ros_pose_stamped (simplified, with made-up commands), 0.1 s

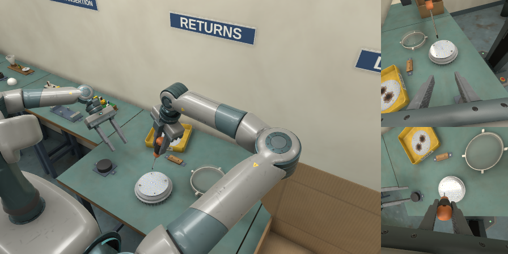R 519 37 263, 0 32 -95, -33 -89 -30, 32. L 538 287 137, -11 -70 -70, -99 16 0, 56. Base. Camera -49 -470 968, 65 42 -63, 54 -84 -1
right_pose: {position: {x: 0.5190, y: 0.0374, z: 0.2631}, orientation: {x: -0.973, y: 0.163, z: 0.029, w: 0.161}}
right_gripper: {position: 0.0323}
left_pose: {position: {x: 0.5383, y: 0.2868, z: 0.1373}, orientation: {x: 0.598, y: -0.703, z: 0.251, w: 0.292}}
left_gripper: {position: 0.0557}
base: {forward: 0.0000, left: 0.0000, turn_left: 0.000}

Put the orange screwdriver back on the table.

right_pose: {position: {x: 0.5053, y: 0.0342, z: 0.2754}, orientation: {x: -0.967, y: -0.060, z: -0.010, w: 0.247}}
right_gripper: {position: 0.0000}
left_pose: {position: {x: 0.5250, y: 0.2617, z: 0.1687}, orientation: {x: 0.602, y: -0.686, z: 0.275, w: 0.302}}
